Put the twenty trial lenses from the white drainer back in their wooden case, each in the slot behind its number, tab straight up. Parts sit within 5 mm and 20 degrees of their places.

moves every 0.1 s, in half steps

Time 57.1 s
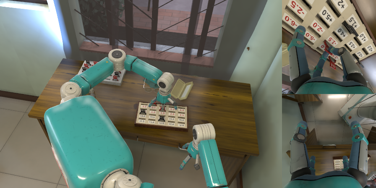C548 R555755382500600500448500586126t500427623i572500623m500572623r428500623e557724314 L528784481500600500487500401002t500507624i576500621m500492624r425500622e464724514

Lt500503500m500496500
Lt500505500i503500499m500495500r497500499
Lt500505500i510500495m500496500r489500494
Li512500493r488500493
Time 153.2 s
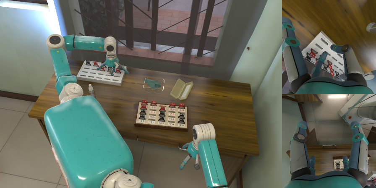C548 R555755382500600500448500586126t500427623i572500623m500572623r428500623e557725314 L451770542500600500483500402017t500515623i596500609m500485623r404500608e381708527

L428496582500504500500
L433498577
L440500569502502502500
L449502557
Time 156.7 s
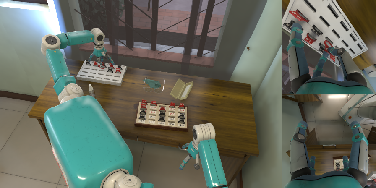C548 R555755382500600500448500586126t500427623i572500623m500572623r428500623e557725314 L432773568500600500480500402000t500505623i582500619m500492624r419500619e376707524

L526438480i495500503r506500503
L540452466
L557468452r504500502
L573478440500498500500
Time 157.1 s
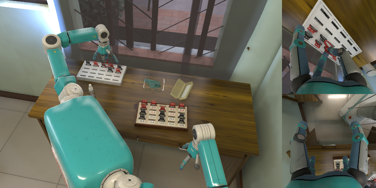C548 R555755382500600500448500586126t500427623i572500623m500572623r428500623e557725314 L442764560500600500480500402000t500505623i578500621m500492624r424500621e378707525

L581484434e540510522
L585486431500498500500e553510525
L585486431
L585486431
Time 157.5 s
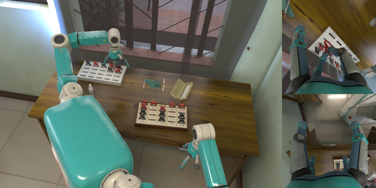C548 R555755382500600500448500586126t500427623i572500623m500572623r428500623e557724314 L459762547500600500481500402000t500505623i578500621m500492624r425500622e388710530

L585484431500498498500
L584484429
L584484429500498500500
L586484429500498500500e596508507
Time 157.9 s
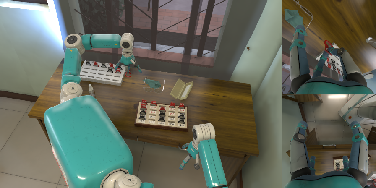C548 R555755382500600500448500586126t500427623i572500623m500572623r428500623e557724314 L480758530500600500483500401000t500505623i578500621m500492624r425500622e405714534

L586488429e594500499
L586490429500498498500e595502493
L585494431
L585498431500498500500
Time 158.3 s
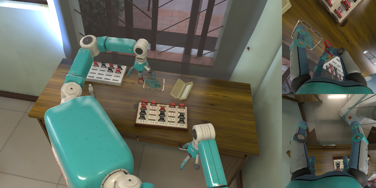C548 R555755382500600500448500586126t500427623i572500623m500572623r428500623e557725314 L497757516500600500484500401000t500505623i578500621m500492624r425500622e427714532

L585500431500498500500
L584504429
L584506429500498498500
L584510429
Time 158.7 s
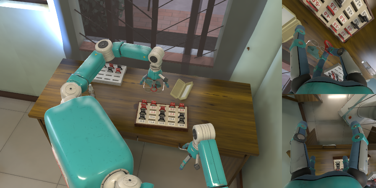C548 R555755382500600500448500586126t500427623i572500623m500572623r428500623e557725314 L518759499500600499486499401000t500505623i578500621m500492624r425500622e448716525

L585514431502498498500
L585520431
L576524438500498500500
L565528444
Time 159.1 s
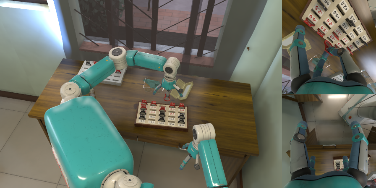C548 R555755382500600500448500586126t500427623i572500623m500572623r428500623e557725314 L535764485499600500487500401000t500505623i578500621m500492624r425500622e466718511

L552534457
L535540472
L515540486
L505532493500500498500
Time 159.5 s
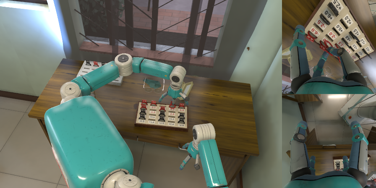C548 R555755382500600500448500586126t500427623i572500623m500572623r428500623e557725314 L542773480500600500487500401000t500505623i578500621m500492624r425500622e474723503

L500522498
L498510500
hold
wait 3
L499498496
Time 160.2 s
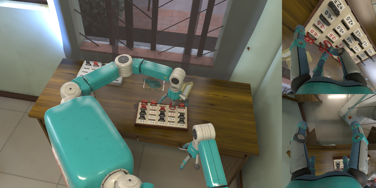C548 R555755382500600500448500586126t500427623i572500623m500572623r428500623e557725314 L542775480500600500487500401000t500505623i578500621m500492624r425500622e474725504

L499502494
L499506494
L497508497
L497508497
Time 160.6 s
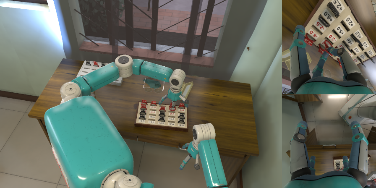C548 R555755382500600500448500586126t500427623i572500623m500572623r428500623e557725314 L542777479500600500487500401000t500505623i578500621m500492624r425500622e474725503

L498508498
L500508498
L500508498
L500508498
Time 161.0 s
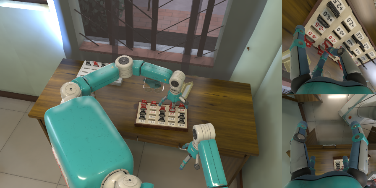C548 R555755382500600500448500586126t500427623i572500623m500572623r428500623e557725314 L542779479500600500487500401000t500505623i578500621m500492624r425500622e474727503

L498510498
L498510500
L498508500
L500508498
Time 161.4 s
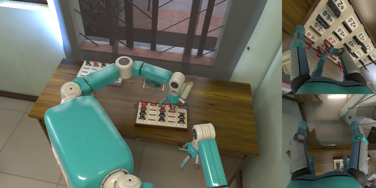C548 R555755382500600500448500586126t500427623i572500623m500572623r428500623e557725314 L542782479500600500487500401000t500505623i578500621m500492624r425500622e474728504

L500508498
L498506500
hold
hold
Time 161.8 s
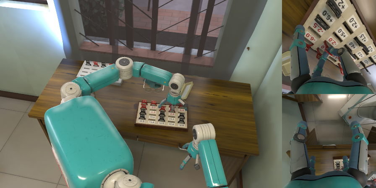C548 R555755382500600500448500586126t500427623i572500623m500572623r428500623e557725314 L542784479500600500487500401000t500505623i578500621m500492624r425500622e474729504

hold
hold
Lt500497498m500507496
Lt500499500m500501500
Lt500501500m500499500
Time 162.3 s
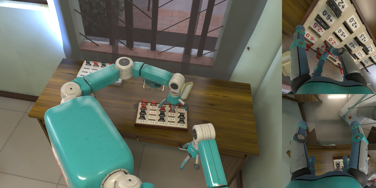C548 R555755382500600500448500586126t500427623i572500623m500572623r428500623e557725314 L542784479500600500487500401000t500506623i578500621m500493624r425500622e474729504

Lt500502500m500497500
L500498498t500504499m500496499
Lt500506499i504500498m500494499r495500498
Lt500505500i510500494m500496500r487500493
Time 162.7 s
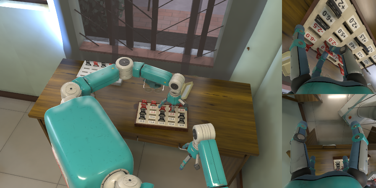C548 R555755382500600500448500586126t500427623i572500623m500572623r428500623e557725314 L542784479500600500487500401010t500511623i580500620m500488623r422500621e474729503

Li510500494m500498500r486500492
L498492500t500503500i509500494m500498500r489500493
L498486500i507500494r491500493
L496474501i506500495r493500494
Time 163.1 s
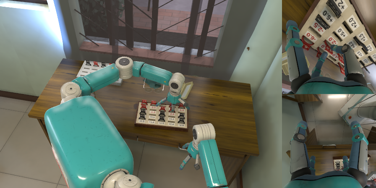C548 R555755382500600500448500586126t500427623i572500623m500572623r428500623e557725314 L542783479500600500487500401015t500514623i589500614m500486623r409500613e474729504

L493462504i507500494
L484458512
L470466523r498500499
L455476537
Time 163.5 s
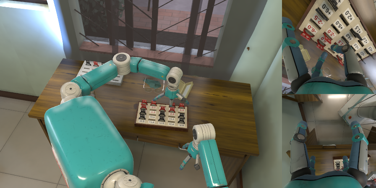C548 R555755382500600500448500586126t500427623i572500623m500572623r428500623e557725314 L538775483501600500487500401016t500515623i596500609m500485623r404500608e471725507

L438484551
L425488560
L419490566500502500500
L418492570
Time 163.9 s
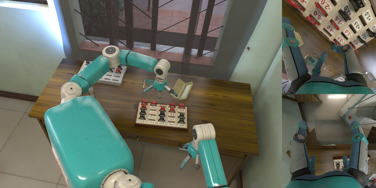C548 R555755382500600500448500586126t500427623i572500623m500572623r428500623e557725314 L522773496501600500486500401016t500515623i596500609m500485623r404500608e456723521

L418492570500502502500
L416490571500502502500
L415488569
L415490569500502500500
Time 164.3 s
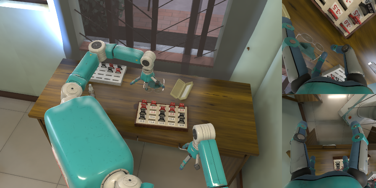C548 R555755382500600500448500586126t500427623i572500623m500572623r428500623e557725314 L504771512500600500485500401016t500515623i596500609m500485623r404500608e436722531

L417490568e407484523
L418492570500502502500e407478515
L418492570500504502500
L417494568
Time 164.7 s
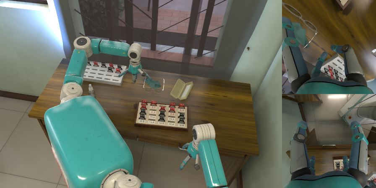C548 R555755382500600500448500586126t500427623i572500623m500572623r428500623e557725314 L486770527500600500483500401016t500515623i596500609m500485623r404500608e416718535

L418492570500502500500
L417496568
L418498570500502500500
L418498570
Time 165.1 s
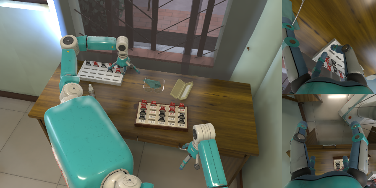C548 R555755382500600500448500586126t500427623i572500623m500572623r428500623e557725314 L468770543500600500481500402016t500515623i596500609m500485623r404500608e398715533

L416496571
L419496568500502500500
L427498560
L438500551
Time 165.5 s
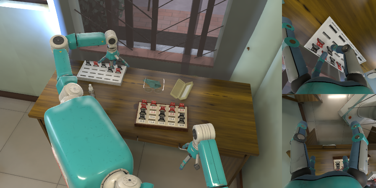C548 R555755382500600500448500586126t500427623i572500623m500572623r428500623e557725314 L451770557500600500480500402016t500515623i596500609m500485623r404500608e385711529

L448502543
L462506531
L478510519
L488510509
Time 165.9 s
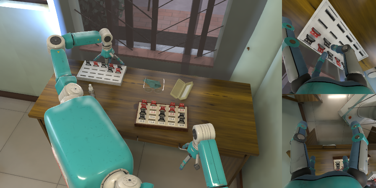C548 R555755382500600500448500586126t500427623i572500623m500572623r428500623e557725314 L444772563500600500480500402016t500515623i596500609m500485623r404500608e382710528

L495506503
hold
hold
L500498498
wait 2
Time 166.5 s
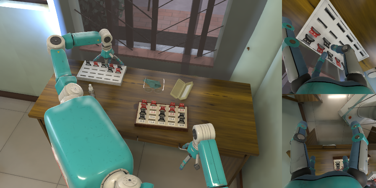C548 R555755382500600500448500586126t500427623i572500623m500572623r428500623e557725314 L444773563500600500480500402016t500515623i596500609m500485623r404500608e381710528

L501502506
L502510510500502500500
L503520512
L500526510t500496500m500504500
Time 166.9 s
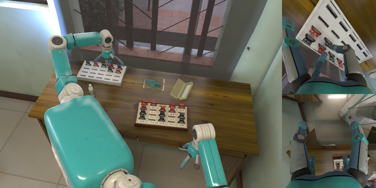C548 R555755382500600500448500586126t500427623i572500623m500572623r428500623e557725314 L445776565500600500480500402016t500515623i596500609m500485623r404500608e383712528

L499532506m500505500
L500532502t500495500m500505500
L500524500t500495500m500505500
L498516498t500496500m500505500
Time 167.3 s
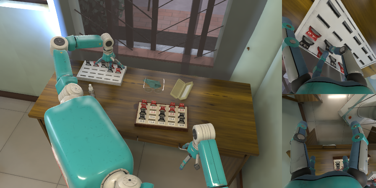C548 R555755382500600500448500586126t500427623i572500623m500572623r428500623e557725314 L445783566500600500480500402005t500509623i596500609m500490623r404500608e384714529

Lt500495500m500505500
Lt500495500m500506500
L500498500t500499499m500504498
Lt500496497i497500503m500509494r502500502
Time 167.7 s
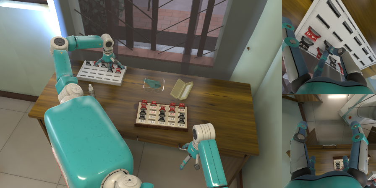C548 R555755382500600500448500586126t500427623i572500623m500572623r428500623e557725314 L445783566500600500480500402001t500507624i596500609m500493624r404500608e384714529

Lt500494495i495500504m500511492r505500504
L498490498i495500504m500510494r505500504
L498480498t500492496i495500504r505500504
L500462498i495500504r505500504
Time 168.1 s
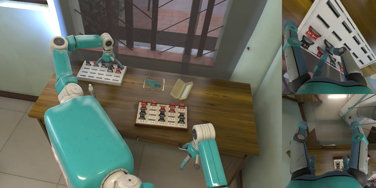C548 R555755382500600500448500586126t500427623i572500623m500572623r428500623e557725314 L445781566500600500480500402000t500506623i590500613m500494623r409500613e384714529

L502448498i495500504m500510495r505500504
L505440493i494500504r506500504
L511438483t500493496i494500504m500511494r506500504
L520448469
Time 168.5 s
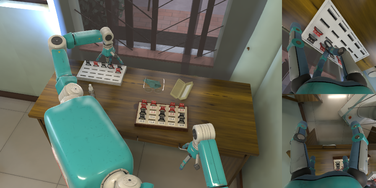C548 R555755382500600500448500586126t500427623i572500623m500572623r428500623e557725314 L447769563500600500480500402000t500506623i584500618m500493623r416500618e383711528

L530462452i496500502r504500503
L541474435500498500500e513492503
L550480423i498500501r501500500e522494507
L557482415i497500501r498500498
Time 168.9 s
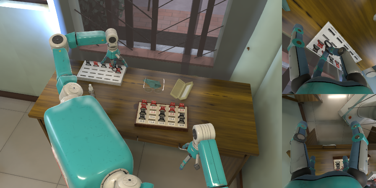C548 R555755382500600500448500586126t500427623i572500623m500572623r428500623e557724314 L456764549500600501481501402000t500506623i580500620m500493623r419500620e386710529

L558482411500498500500
L558480411i497500501
L558476411500498500500i497500501
L558478411
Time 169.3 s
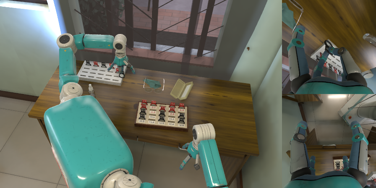C548 R555755382500600500448500586126t500427623i572500623m500572623r428500623e557724314 L469760529500600501482501402000t500506623i576500621m500493623r420500620e395711532

L558482411498498500500
L558490413498496500500e576502507
L558496411
L557504409500498498500
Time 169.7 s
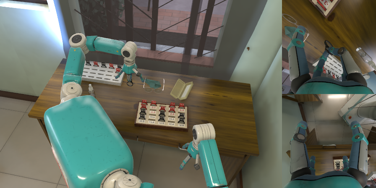C548 R555755382500600500448500586126t500427623i572500623m500572623r428500623e557724314 L482758510499600500484500401000t500506623i576500621m500493623r420500620e412712534

L557512409500498498500
L558518413500496500500
L558520413
L558518413
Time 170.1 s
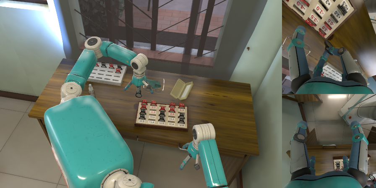C548 R555755382500600500448500586126t500427623i572500623m500572623r428500623e557724314 L495763490499600500486500401000t500506623i576500621m500493623r420500620e433716531

L556516411500498498500
L554512414e587502460
L552510421
L544510433
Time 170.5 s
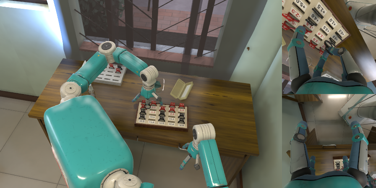C548 R555755382500600500448500586126t500427623i572500623m500572623r428500623e557724314 L506766474500600500486500401000t500506623i576500621m500493623r420500620e452717523

L535516445500498500500
L524524462
L513532477
L504532491
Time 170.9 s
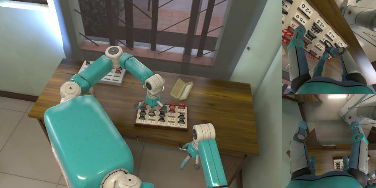C548 R555755382500600500448500586126t500427623i572500623m500572623r428500623e557724314 L512771465499600500488500401000t500506623i576500621m500493623r420500620e461721517

L500526498
L498514498
L500504498
hold
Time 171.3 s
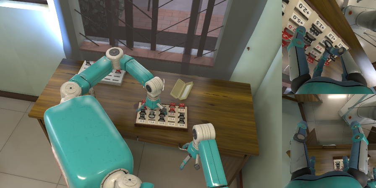C548 R555755382500600500448500586126t500427623i572500623m500572623r428500623e557724314 L512776465500600500487500401000t500506623i576500621m500493623r420500620e461723517

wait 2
L498498498
L500502498
L502506498
L502508498
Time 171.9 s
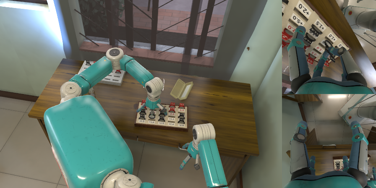C548 R555755382500600500448500586126t500427623i572500623m500572623r428500623e557724314 L512776465500600500487500401000t500506623i576500621m500493623r420500620e461723516

L500508498
L500508498
L500508498
L498510498
